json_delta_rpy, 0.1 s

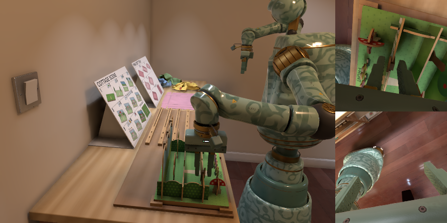R 283 -384 231, -1 0 -100, 0 -100 0, 110. L 270 607 77, -2 -1 -100, 96 29 -2, 23. Base. Camera 143 1210 461, 35 -88 -32, -92 -39 3

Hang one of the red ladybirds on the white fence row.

{}
